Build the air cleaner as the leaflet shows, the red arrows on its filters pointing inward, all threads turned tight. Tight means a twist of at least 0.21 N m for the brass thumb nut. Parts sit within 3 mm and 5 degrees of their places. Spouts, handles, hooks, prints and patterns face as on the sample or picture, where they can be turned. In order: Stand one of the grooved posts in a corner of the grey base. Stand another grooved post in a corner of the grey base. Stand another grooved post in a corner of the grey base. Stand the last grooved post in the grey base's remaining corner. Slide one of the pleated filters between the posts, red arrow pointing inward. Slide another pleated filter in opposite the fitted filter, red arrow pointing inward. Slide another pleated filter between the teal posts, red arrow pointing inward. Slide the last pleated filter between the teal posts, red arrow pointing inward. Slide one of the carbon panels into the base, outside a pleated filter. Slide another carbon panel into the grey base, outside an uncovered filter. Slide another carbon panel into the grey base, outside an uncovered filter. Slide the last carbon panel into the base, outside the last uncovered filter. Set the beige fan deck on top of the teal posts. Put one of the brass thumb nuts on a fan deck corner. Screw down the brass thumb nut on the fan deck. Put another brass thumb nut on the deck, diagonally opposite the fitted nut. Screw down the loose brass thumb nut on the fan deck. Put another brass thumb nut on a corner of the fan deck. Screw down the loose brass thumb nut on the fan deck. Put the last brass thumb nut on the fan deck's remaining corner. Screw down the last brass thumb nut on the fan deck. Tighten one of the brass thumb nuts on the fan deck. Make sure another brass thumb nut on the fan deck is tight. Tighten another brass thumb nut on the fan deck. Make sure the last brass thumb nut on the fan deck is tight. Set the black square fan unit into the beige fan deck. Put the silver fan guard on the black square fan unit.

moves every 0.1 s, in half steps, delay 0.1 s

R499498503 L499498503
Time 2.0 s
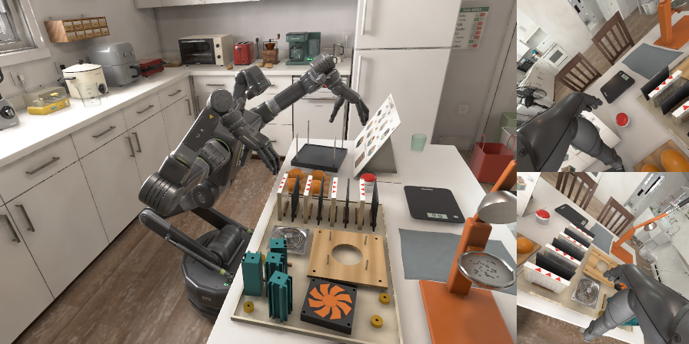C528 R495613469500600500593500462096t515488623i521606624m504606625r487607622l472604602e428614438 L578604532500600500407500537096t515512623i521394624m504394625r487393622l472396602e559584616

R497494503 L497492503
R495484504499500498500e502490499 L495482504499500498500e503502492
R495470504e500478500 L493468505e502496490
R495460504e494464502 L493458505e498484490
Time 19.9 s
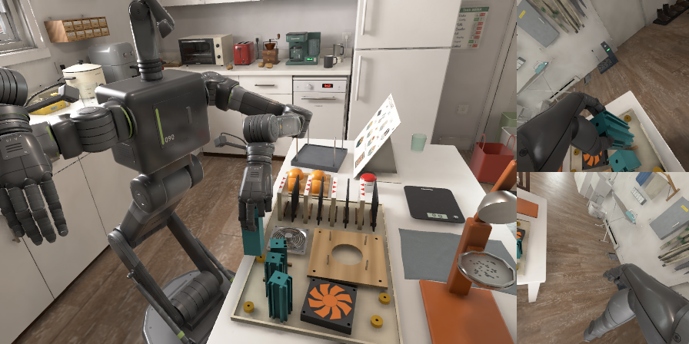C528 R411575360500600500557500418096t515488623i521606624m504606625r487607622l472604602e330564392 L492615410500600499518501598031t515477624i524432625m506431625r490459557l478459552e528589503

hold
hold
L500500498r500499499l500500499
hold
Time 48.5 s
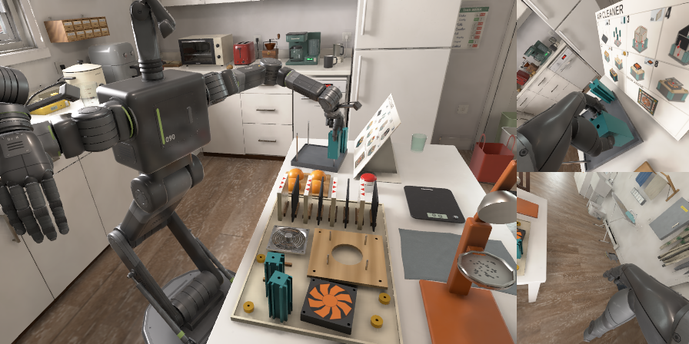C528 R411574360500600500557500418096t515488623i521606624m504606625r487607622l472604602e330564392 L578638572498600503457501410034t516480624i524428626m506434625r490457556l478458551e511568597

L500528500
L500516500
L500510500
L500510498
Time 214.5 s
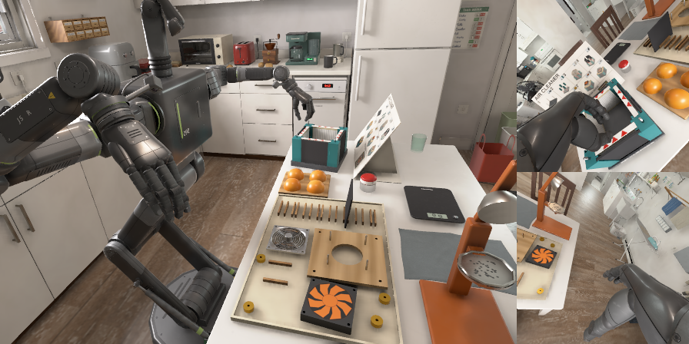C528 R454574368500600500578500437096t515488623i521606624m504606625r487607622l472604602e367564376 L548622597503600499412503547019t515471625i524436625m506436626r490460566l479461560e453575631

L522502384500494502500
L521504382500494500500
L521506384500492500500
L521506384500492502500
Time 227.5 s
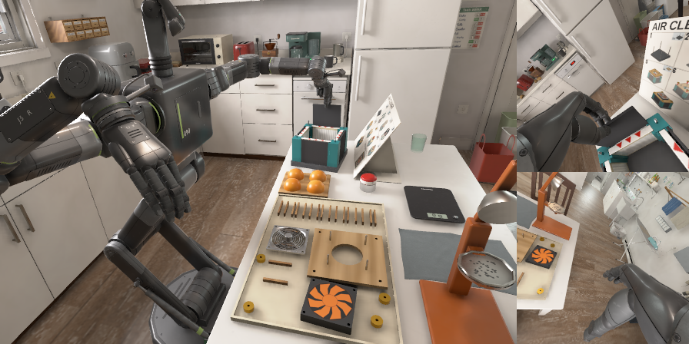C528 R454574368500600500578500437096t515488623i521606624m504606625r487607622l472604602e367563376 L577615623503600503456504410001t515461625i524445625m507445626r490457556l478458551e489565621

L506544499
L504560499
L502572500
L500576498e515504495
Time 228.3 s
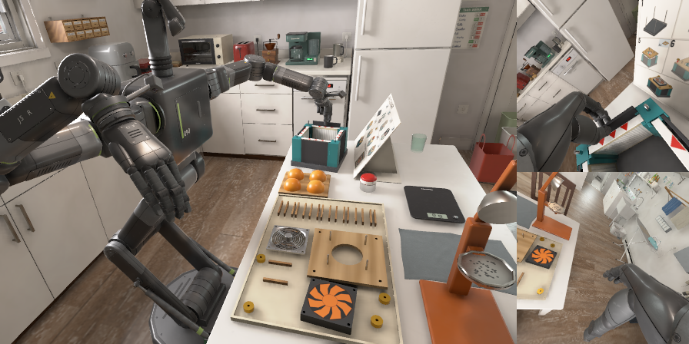C528 R455574368500600500578500437096t515488623i521606624m504606625r487607622l472604602e367563376 L578638623501600504456504410001t515461625i524445625m507445626r490457556l478458551e493567618

hold
L500504498t502486495
hold
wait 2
L502500500
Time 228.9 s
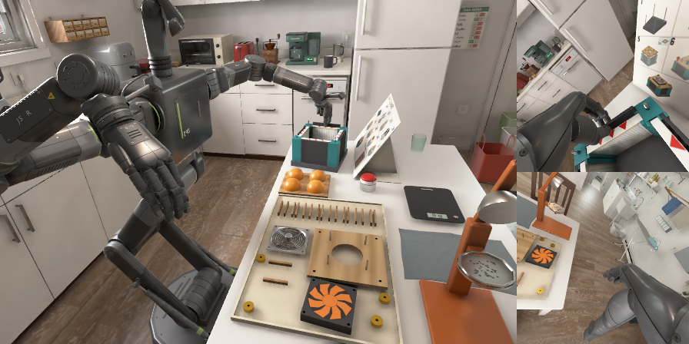C528 R454574368500600500578500437096t515488623i521606624m504606625r487607622l472604602e367563376 L577638623501600504456504410001t515461625i524445625m507445626r490457556l478458551e493567618

hold
hold
L502500498
hold
hold
L502500500
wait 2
Lt501493498i499503499m499504498
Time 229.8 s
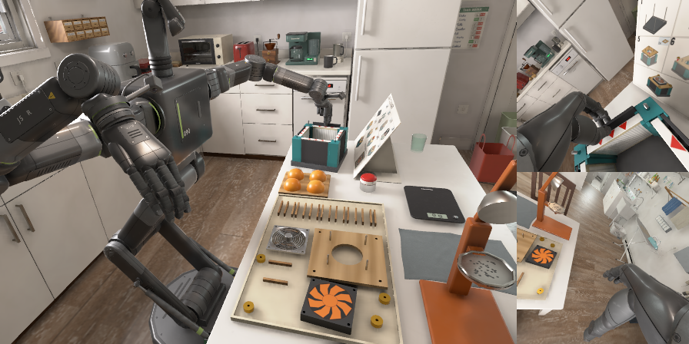C528 R454574368500600500578500437096t515488623i521606624m504606625r487607622l472604602e367563376 L577638623501600504456504410001t515461625i524445625m507445626r490457556l478458551e493567618

L500502498t500499500i500499500m500501500
L500504498t500501500m500499500
Lt500502500i500498500m500498500
Lt500502500i500498500m500498500
Lt500503500i500497500m500497500
Lt500510500i500492500m500492499r500501502l500501503
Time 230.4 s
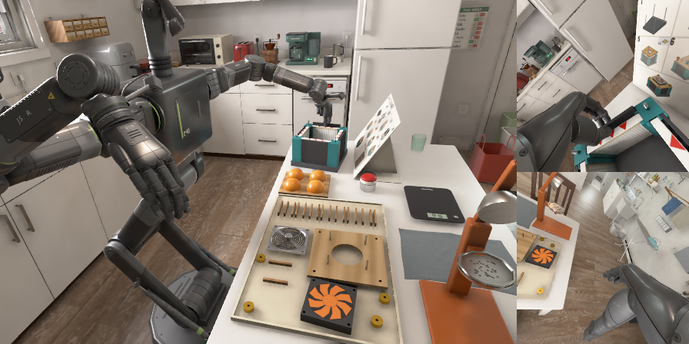C528 R454574368500600500578500437096t515488623i521606624m504606625r487607622l472604602e367563376 L577638623501600504456504410005t515463625i524442626m507443627r490457556l478458551e493567618

Lt500511500i500494500m500493499r500502506
Lt500511499m500496499r500501505l501502506
Lt499509500r500501503l500501503
Lr500500502
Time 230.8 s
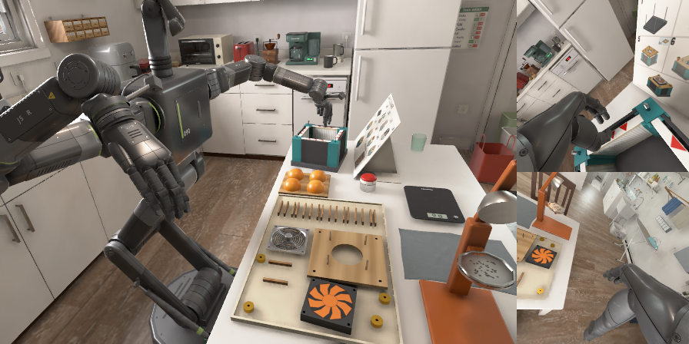C528 R454574368500600500578500437096t515488623i521606624m504606625r487607622l472604602e367563376 L577638623501600504456504410020t515471623i524436626m507436625r490459561l478461556e493567618

Lr500500502l500500502
Lr500500502
Lr500500502
L502488498t500502501r500500502l501500502
L502464498t500501501
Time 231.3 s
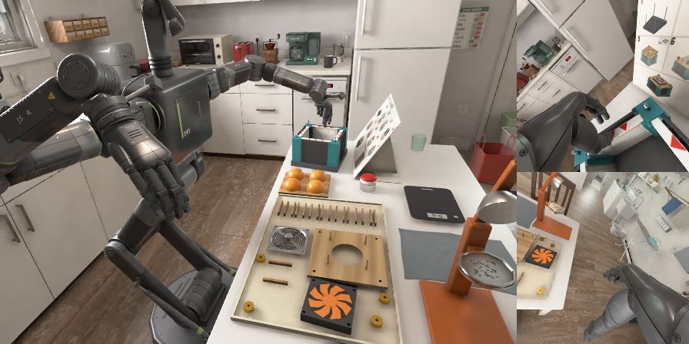C528 R454574368500600500578500437096t515488623i521606624m504606625r487607622l472604602e367563376 L577638623501600504456504410023t515473624i524436626m507436625r490459564l478461558e493567618

L501436492t500498501r500501501
L497416481502502500500t500496500r500501501
L491414460500510500500
L484426432500520502500i499501500
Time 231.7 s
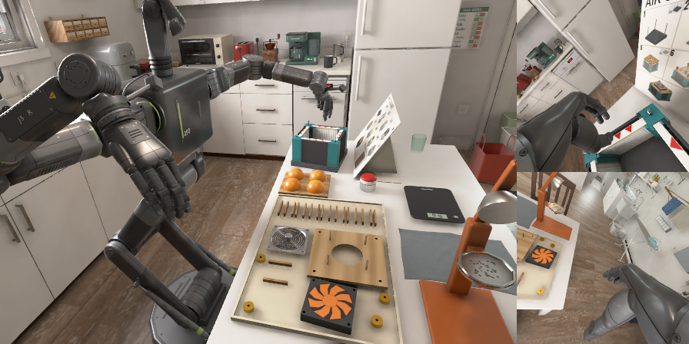C528 R455574368500600500578500437096t515488623i521606624m504606625r487607622l472604602e367563376 L577625620501600505455505411021t515472625i524436626m507436625r490460566l479461559e490566620

L479442413500528502500t500499500
L478452405500534502500
L480458405499536504500t500499500
L478462405497538504500
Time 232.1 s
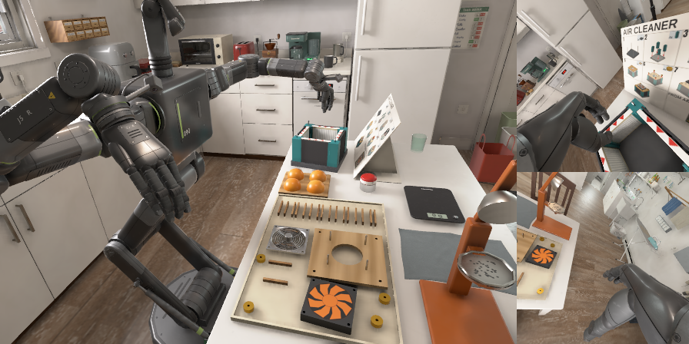C528 R454574368500600500578500437096t515488623i521606624m504606625r487607622l472604602e367563376 L572613603501600504438504422019t515471625i523437626m507436625r490460566l479461559e488565621

L479466403497538504500
L478468405498538502500
L480468405498538502500e512488492
L478466405498538502500e512484490
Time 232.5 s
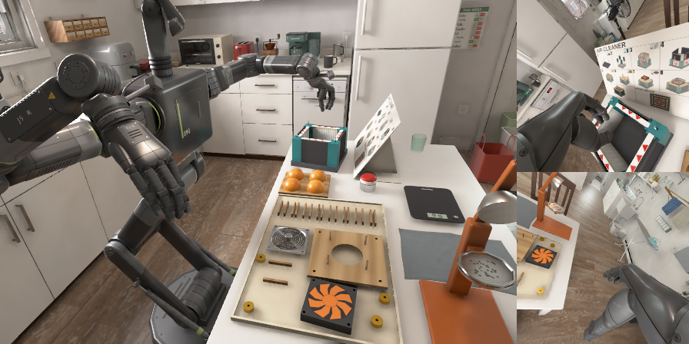C528 R454574368500600500578500437096t515488623i521606624m504606625r487607622l472604602e367563376 L568606584501600503419502441019t515470624i523437626m507436625r490460566l479461559e489564621

L479466403498540502500e517480487
L479470403498540502500
L480472405498538502500
L480478405497534504500
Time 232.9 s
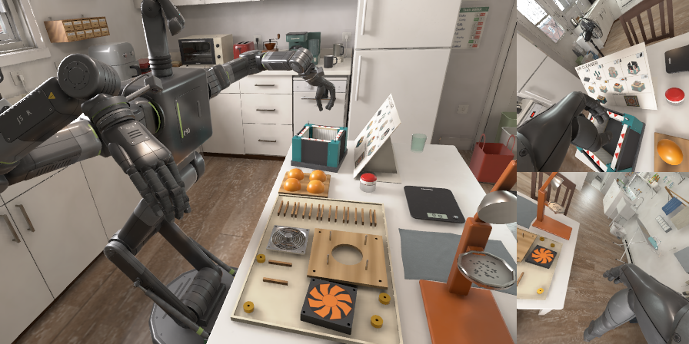C528 R454574368500600500578500437096t515488623i521606624m504606625r487607622l472604602e367563376 L562599562501600502405501468019t515470624i523437626m507436625r490460566l479461559e493560618

L482492418497526504500
L485508434498518502500
L491516460
L497510481
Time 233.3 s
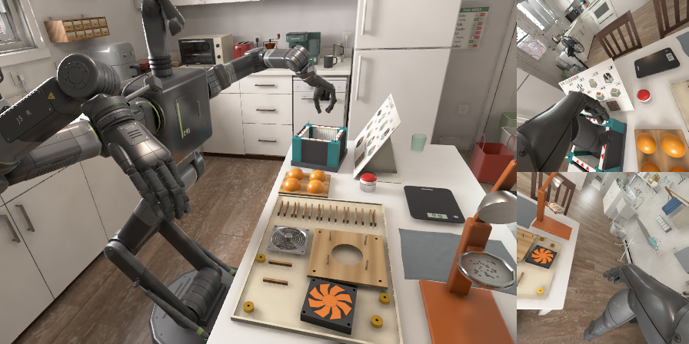C528 R454574368500600500578500437096t515488623i521606624m504606625r487607622l472604602e367563376 L559599549500600501402500481019t515470624i523437626m507436625r490460566l479461559e499558614

hold
hold
hold
hold
hold
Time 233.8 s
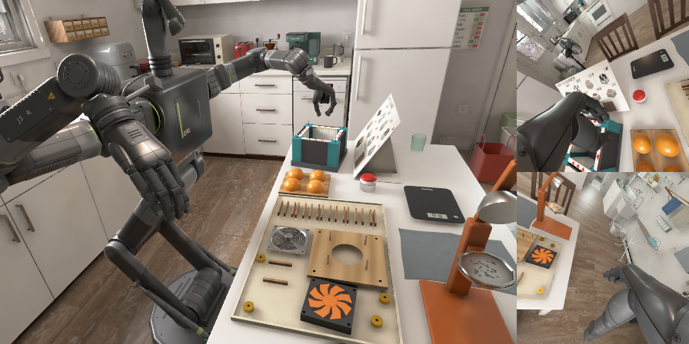C528 R454574368500600500578500437096t515488623i521606624m504606625r487607622l472604602e367563376 L559600547500600500402500481019t515470624i523437626m507436625r490460566l479461559e499558613

L502500502
hold
hold
L502500500
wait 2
R502504500 L502504500
R502516498e490496510 L504518501e504534499
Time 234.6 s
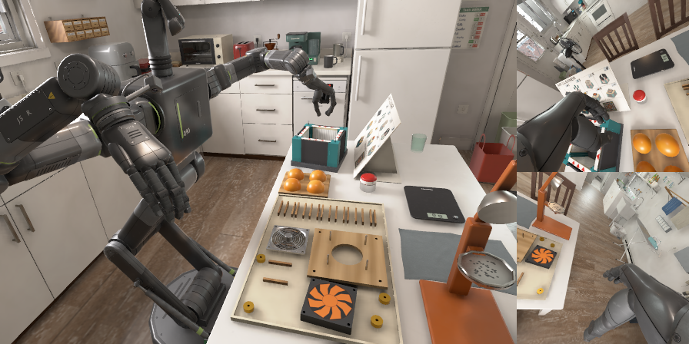C528 R454575368500600500578500437096t515488623i521606624m504606625r487607622l472604602e366563376 L559600548500600501402500481019t515470624i523437626m507436625r490460566l479461559e499558614

R502532498e482496519 L504534499e508566499
R504548501e477498526 L502552500e511582498
R504548501500500500500e481504525 L504550501e508574499
R504546501e488510522 L502548500e508568499
